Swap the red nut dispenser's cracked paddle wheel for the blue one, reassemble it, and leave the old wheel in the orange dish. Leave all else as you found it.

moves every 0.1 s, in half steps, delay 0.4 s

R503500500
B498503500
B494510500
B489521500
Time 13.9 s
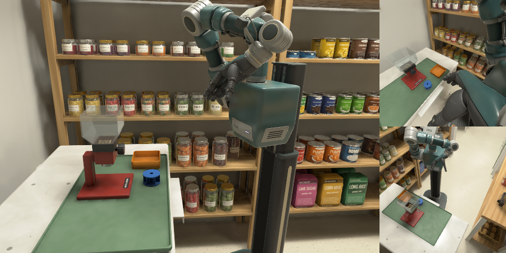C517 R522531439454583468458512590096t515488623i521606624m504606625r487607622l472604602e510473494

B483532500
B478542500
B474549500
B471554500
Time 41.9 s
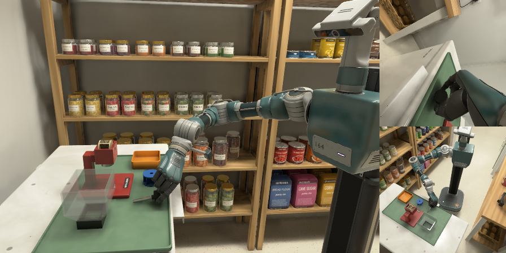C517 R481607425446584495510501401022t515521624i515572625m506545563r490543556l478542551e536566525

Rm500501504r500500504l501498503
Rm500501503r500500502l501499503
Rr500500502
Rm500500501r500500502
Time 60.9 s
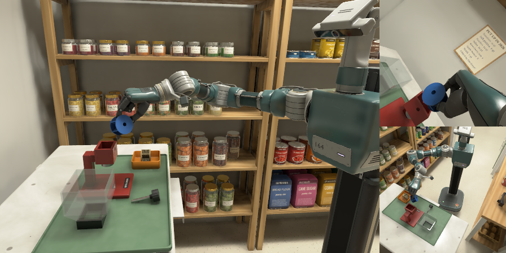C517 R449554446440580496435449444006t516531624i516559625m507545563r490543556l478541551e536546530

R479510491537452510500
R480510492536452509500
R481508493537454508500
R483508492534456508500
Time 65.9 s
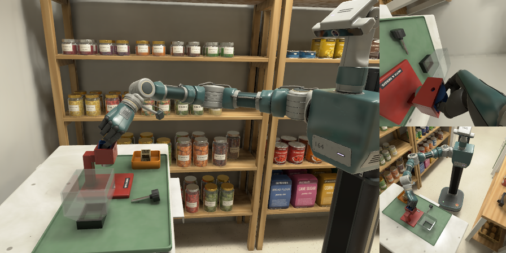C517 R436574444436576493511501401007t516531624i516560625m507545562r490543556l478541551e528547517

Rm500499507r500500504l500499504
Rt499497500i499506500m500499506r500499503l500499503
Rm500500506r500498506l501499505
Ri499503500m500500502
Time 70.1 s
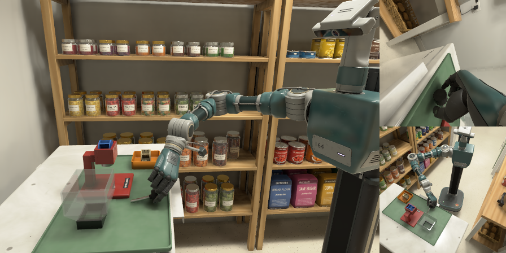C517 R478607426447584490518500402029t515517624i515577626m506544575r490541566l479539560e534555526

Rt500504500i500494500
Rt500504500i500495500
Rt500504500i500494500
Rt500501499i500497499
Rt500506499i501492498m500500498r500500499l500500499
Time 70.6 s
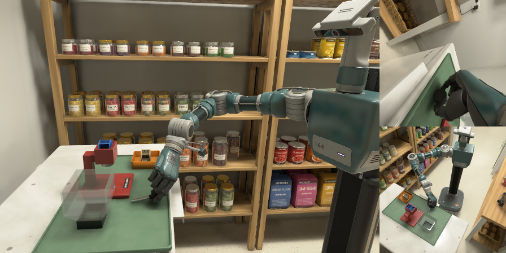C517 R478607426447584490518500402021t515522624i515572626m506544575r490541566l479539560e534555526

Rt501511498i502488497m500500497r500500497l500500497
Rt501514497i502488497m500500497
Rt501514497i501487497m500500497r500500497l501500497
Rm500500497r500500497l501500497
Rm500500497
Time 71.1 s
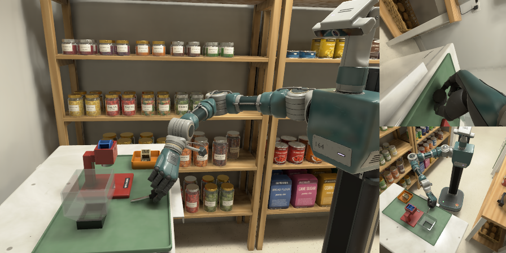C517 R478607426447584490518500402019t515522624i515569625m506544574r490541565l479539559e534555526

Rm500500497r500500497l500500498
Rm500500497l500500498
Rm500500497r500501497l500500498
hold
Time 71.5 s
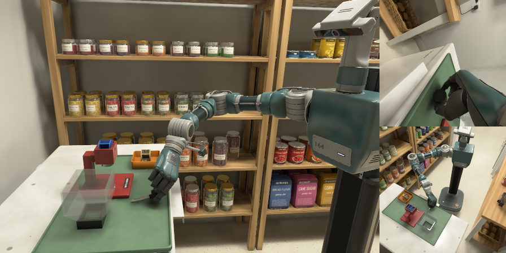C517 R478607426447584490518500402018t515524624i515569625m506544570r490540561l479539555e534555526

R504498498m500500497l500501499
R506498497r499501499l500501499
hold
Rm500501499r499501499l500501499
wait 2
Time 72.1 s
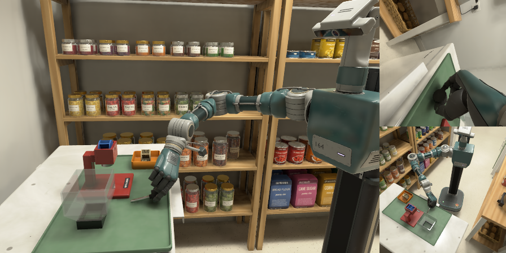C517 R478607426447584490518500402018t515524624i515569625m506544564r491541557l479540552e534555526

R503488500
R503472500
R499452510500500503500e505480510
R496438524500502508500e512474519
R491434541499504513500e524476533
R486434556498506517500e534480543
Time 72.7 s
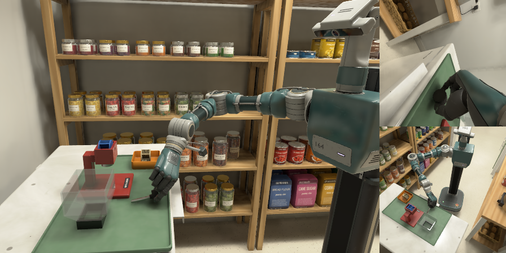C517 R478605426447584490518500402018t515524624i515569625m506545563r490542556l478541551e534554526

R483436564498508517500
R485436563498506517500
R477442553498506517500
R470452540498504514500
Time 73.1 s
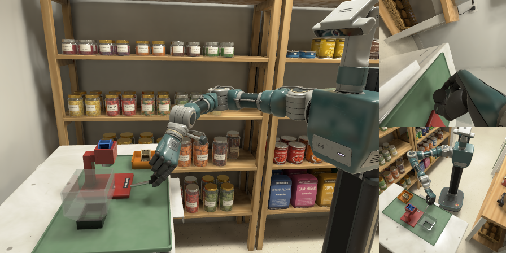C517 R476592433441580491516501401018t515524624i515569625m506545563r490542556l478541551e539549533

R468470522500504508500
R472486506
R482494496
R494496497499500501500
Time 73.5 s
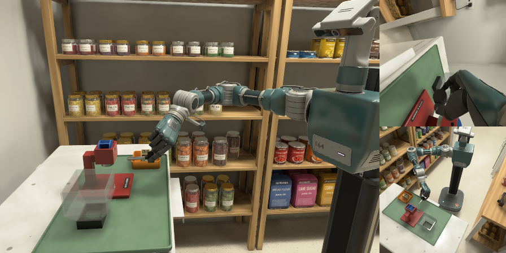C517 R471580445431572492512501401018t515524624i515569625m506545563r490542556l478541551e545547540

hold
hold
R497498497
R493498496501498501500
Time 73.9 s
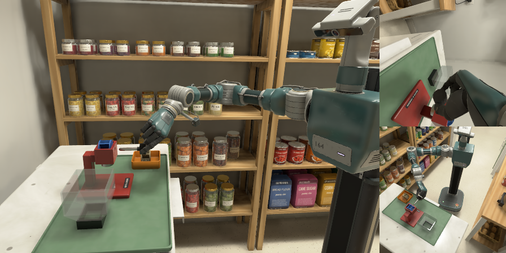C517 R465577447430571493510501401018t515524624i515569625m506545563r490542556l478541551e544547539

R494498497
R500498497
hold
hold
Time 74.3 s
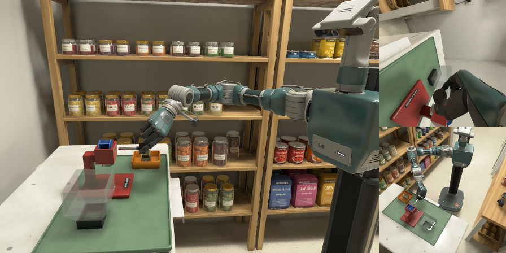C517 R465577447429570493511500401018t515524624i515569625m506545563r490542556l478541551e544547538

R501498499
R499498499
R493498499
R491498497
R491500497
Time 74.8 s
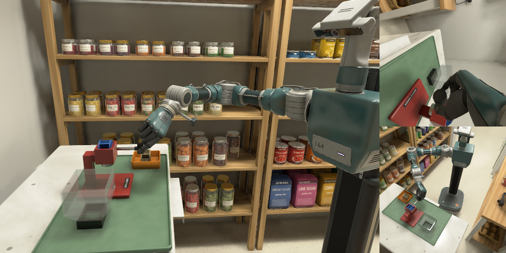C517 R464577447429570493511501401018t515524624i515569625m506545563r490542556l478541551e543547538

R491500497
R491498497
R491498497
R491498497
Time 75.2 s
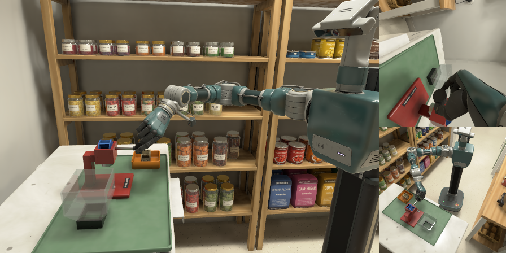C517 R462577447429570493511501401018t515524624i515569625m506545563r490542556l478541551e542547537

R491498497
R491498497
R491500497
R493498496
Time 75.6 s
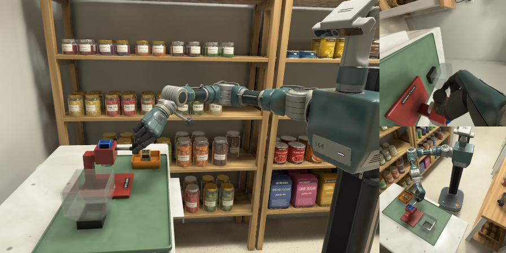C517 R460577447429570493511501401018t515524624i515569625m506545563r490542556l478541551e541547535

R493498496
R491498497
R491498497
R491498497
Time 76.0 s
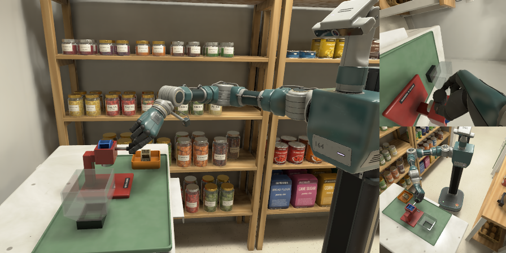C517 R457577446429570493511501401018t515524624i515569625m506545563r490542556l478541551e540547534

R491498497
R491498497
R491498497
R491498497
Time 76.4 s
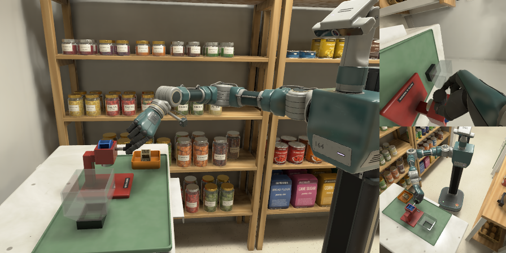C517 R455577446429570493511501401018t515524624i515569625m506545563r490542556l478541551e538548533

R493498499
R493498499
R491498497
R491498495
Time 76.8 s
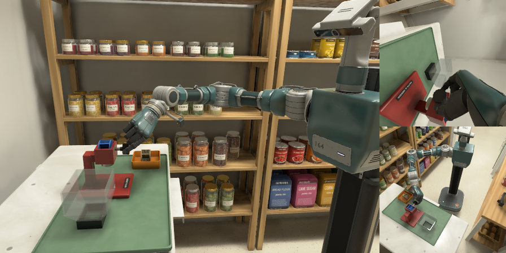C517 R452577446429570493511501401018t515524624i515569625m506545563r490542556l478541551e537548531

R493498496
R491498497
hold
hold
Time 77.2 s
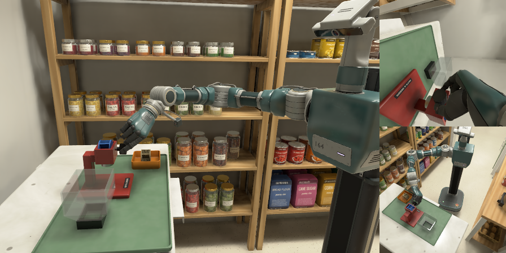C517 R450577446429570493511501401018t515524624i515569625m506545563r490542556l478541551e536548530

R501500499
hold
hold
R501498499
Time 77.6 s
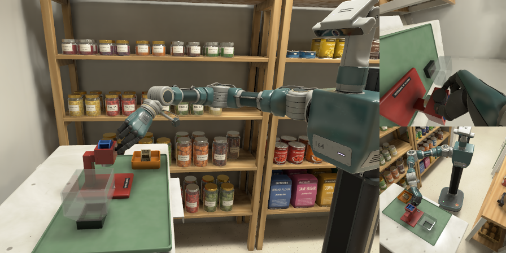C517 R448577445429570493511501401018t516523624i515568625m506545563r490542556l478541551e535548529

hold
Rt500507499i501493499
Rt500501500i500499500
Rt500499500i500501500
Rt500499500i500502500
Rt500498500i500502500
Rt500498500i500502500
Rt499494500i500506500m500499504r500499502l500499502
